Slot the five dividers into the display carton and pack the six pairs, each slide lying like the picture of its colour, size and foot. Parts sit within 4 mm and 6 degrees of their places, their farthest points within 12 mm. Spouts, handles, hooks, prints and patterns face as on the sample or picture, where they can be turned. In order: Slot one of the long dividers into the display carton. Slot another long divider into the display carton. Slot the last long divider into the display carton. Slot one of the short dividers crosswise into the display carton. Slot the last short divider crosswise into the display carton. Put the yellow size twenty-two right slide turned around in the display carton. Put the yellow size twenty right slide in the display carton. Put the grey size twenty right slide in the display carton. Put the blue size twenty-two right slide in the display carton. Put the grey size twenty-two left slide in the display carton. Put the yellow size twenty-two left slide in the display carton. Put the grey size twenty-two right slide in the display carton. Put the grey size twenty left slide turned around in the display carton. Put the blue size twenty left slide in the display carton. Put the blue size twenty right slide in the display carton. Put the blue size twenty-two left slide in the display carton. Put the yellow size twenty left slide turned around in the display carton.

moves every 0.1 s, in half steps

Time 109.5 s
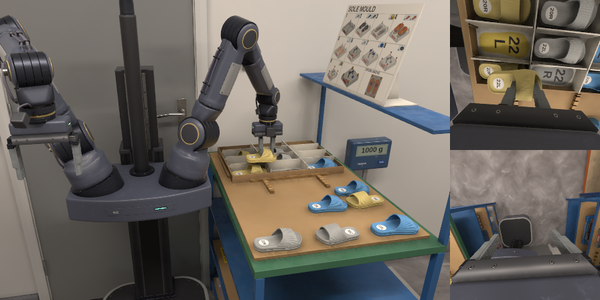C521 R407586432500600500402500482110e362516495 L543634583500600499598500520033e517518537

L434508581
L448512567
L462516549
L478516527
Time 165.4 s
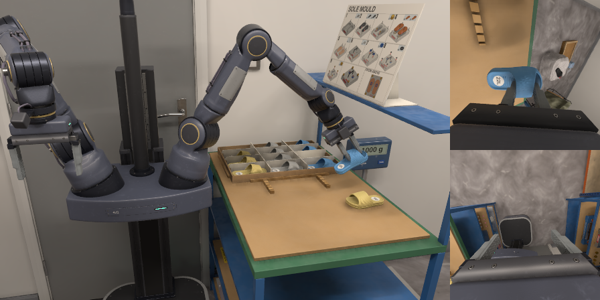C521 R407586432500600500402500482110e362516495 L617620543555583489583447515033e526523532

L468502615
L469502616500500504500
L468500615
L470500611501498503500
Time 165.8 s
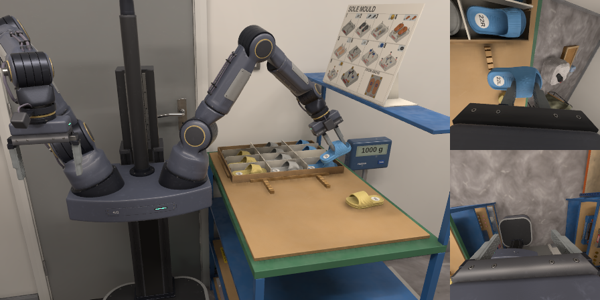C521 R407586432500600500402500482110e362516495 L610620568553584489585449516033e529524536

L469502613500498504500
L469504616
L471504614499500502500
L473508613
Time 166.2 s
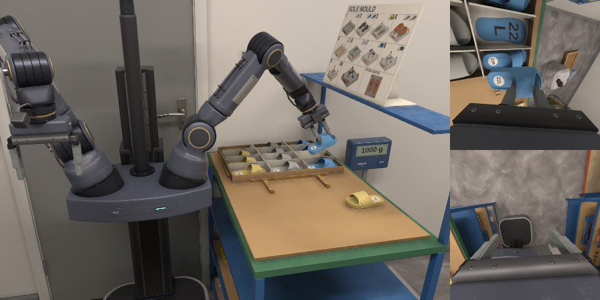C521 R407586432500600500402500482110e362516495 L604621591551585489586451517033e537531542

L478512607
L489518585
L500522557
L505518529
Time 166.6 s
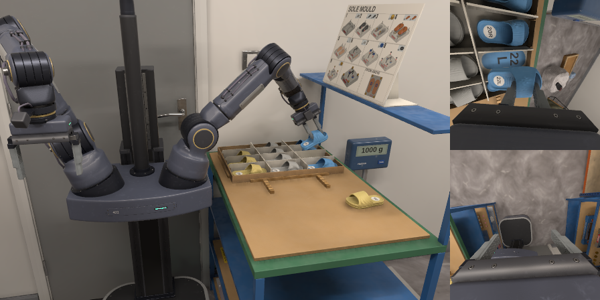C521 R407586432500600500402500482110e362516495 L602625610551585488586451517033e545540552

L507510511500498500500
L503504502
hold
hold
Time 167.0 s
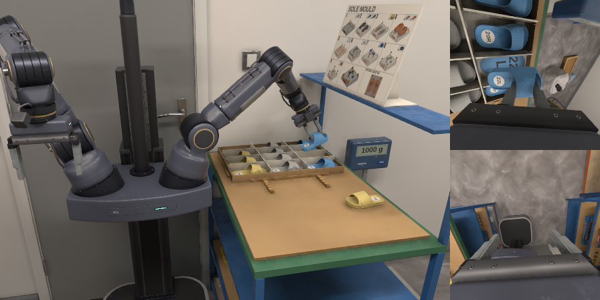C521 R407586432500600500402500482110e362516495 L603627611551585489586451517033e546542553

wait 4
L498500499
hold
hold
hold
L502510501501502503500
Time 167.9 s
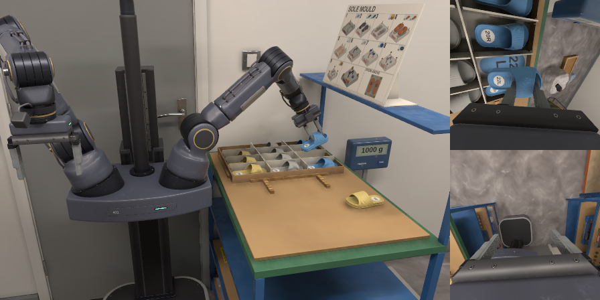C521 R407586432500600500402500482110e362516495 L603627611551585489586451517033e546542553

L503522502501502506500
L505536503499500513500
L506542502496500521500
L508548503495500527500
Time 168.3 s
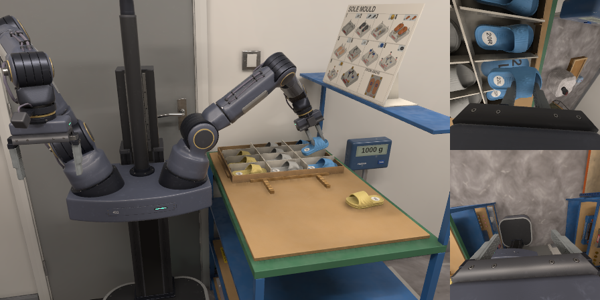C521 R407586432500600500402500482110e362516495 L605634611542590487590460517033e550548554

L508548503495500530500
L505546503494500532500
L503540502495500530500
L502536501495500527500
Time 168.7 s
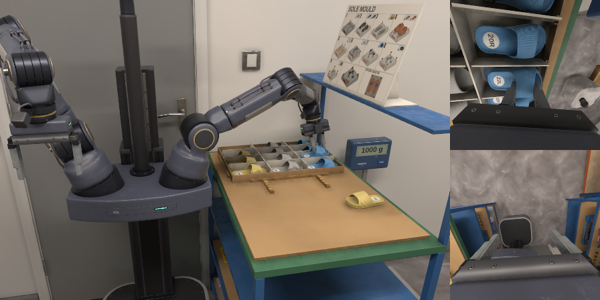C521 R407586432500600500402500482110e362516495 L606643612523596484596480518033e556561558

L503532499494500525500
L502524501494500520500
L499516502498500515519
hold
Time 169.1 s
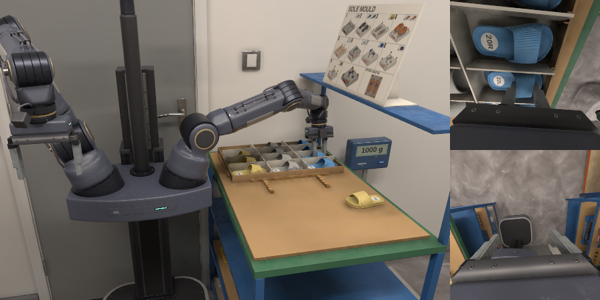C521 R407586432500600500402500482110e362516495 L607650612506598480598497518033e559572563

L498500499
hold
hold
hold
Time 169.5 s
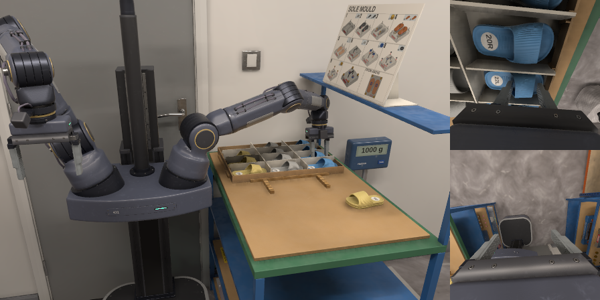C521 R407586432500600500402500482110e362516495 L607650612505598480598499518052e559572563

hold
hold
L500492500502500494500
L500484500502500485500
L500474500504500474500
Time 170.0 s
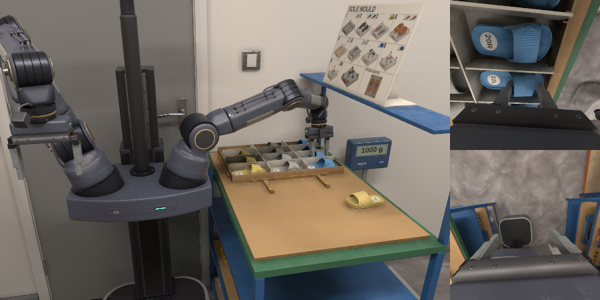C521 R407586432500600500402500482110e362516495 L607649612509598481598494518052e558569561

L497466501506500468500
L497454498508500465500e479432470
L499448490508500465500
L503452469508508472500
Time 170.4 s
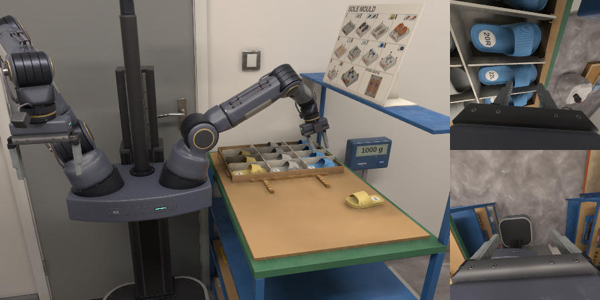C521 R407586432500600500402500482110e362516495 L607640611533593486594469517052e554555555

L505460444513520480500
L509472415523546493500
L504484403536572506500
L505492402542586512500
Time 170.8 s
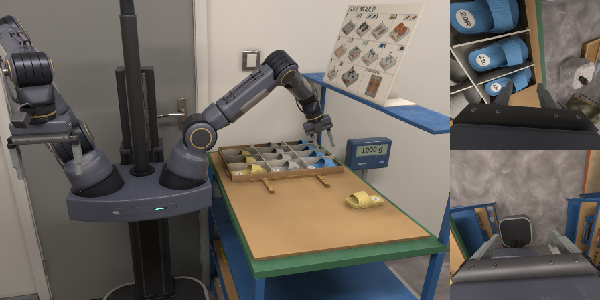C521 R407586432500600500402500482110e362516495 L609634595536593490591463482052e548543544

L506494409542592512500
L506498419541594510500
L507500422540596508500
L506500423538594507500
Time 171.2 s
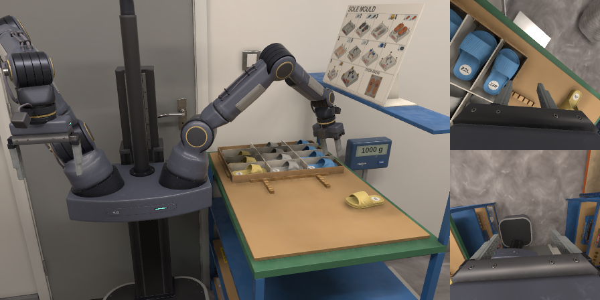C521 R407586432500600500402500482110e362516495 L611634577525597499557485419052e544537534

L507500426536594506500
L508500424533598507500
L509500425532598506500
L510500421529598507500
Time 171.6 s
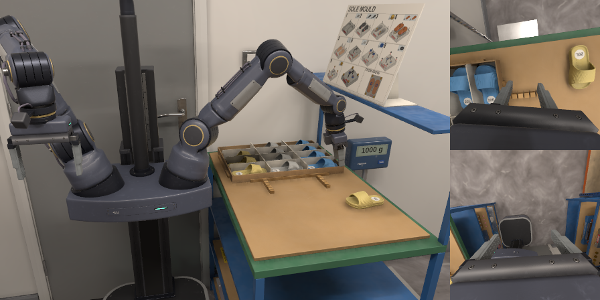C521 R407586432500600500402500482110e362516495 L613635561523597507490510401052e541534528

L509500418527598505500
L511500415523600505500
L512502410520598506500
L514506403519592507500e502506478
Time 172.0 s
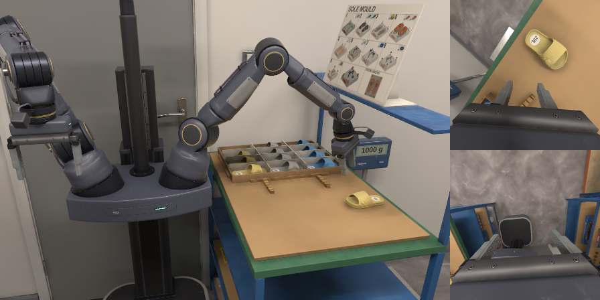C521 R407586432500600500402500482110e362516495 L616635542524597508427524436052e539532526

L515508398517584506500e508512472
L511512415510558504500
L512512436503534502500
L508512465502514501500
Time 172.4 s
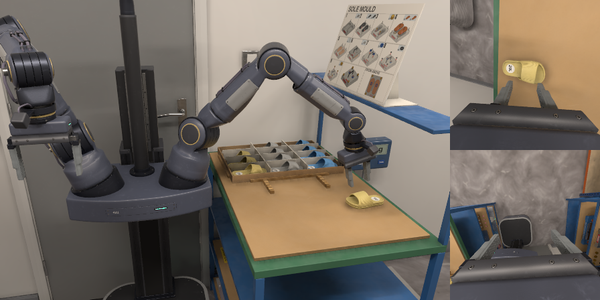C521 R407586432500600500402500482110e362516495 L619638524524597505406524478052e541535521

L503510488
hold
L499500502
hold
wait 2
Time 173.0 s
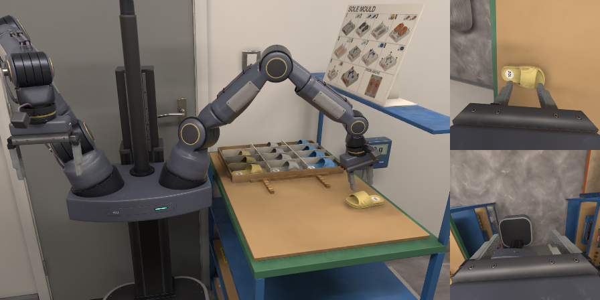C521 R407586432500600500402500482110e362516495 L619640522524597505405524479052e542537520

hold
hold
L498496503
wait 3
L501510503499498502500
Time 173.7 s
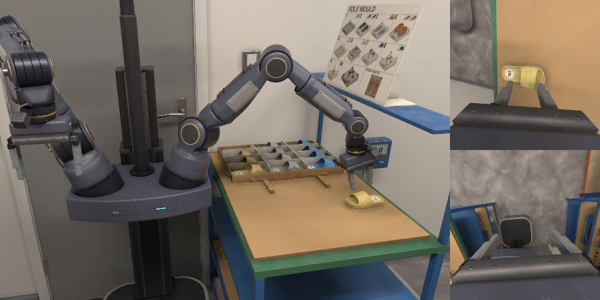C521 R407586432500600500402500482110e362516495 L619639522524597505405524479052e542537520

L500524504497498505500
L498536503496498514500
L496542500493500522500
L497536498494500525500
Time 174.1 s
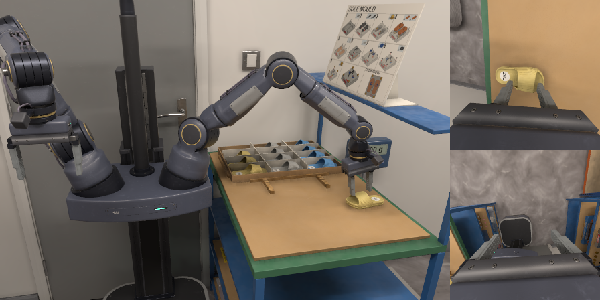C521 R407586432500600500402500482110e362516495 L620646522514599502404515478052e547543520

L496528502495500523500
L496518502495500518500
L496510502497500512478
L498504499
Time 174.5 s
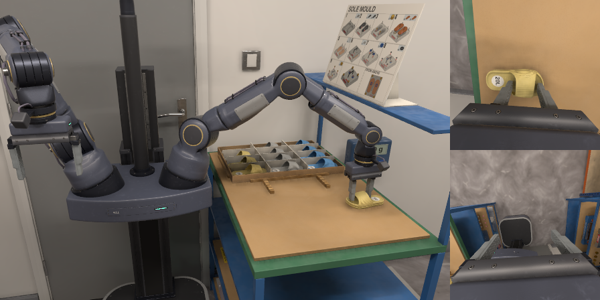C521 R407586432500600500402500482110e362516495 L619651522500600499403500477052e553550521

L500502500
hold
hold
hold
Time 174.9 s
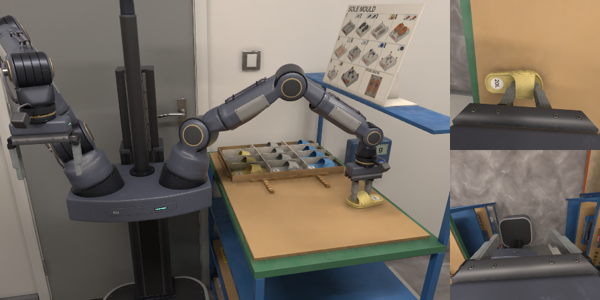C521 R407586432500600500402500482110e362516495 L619652522500600499403500477035e553551521

hold
hold
hold
hold
L496486502502500494500
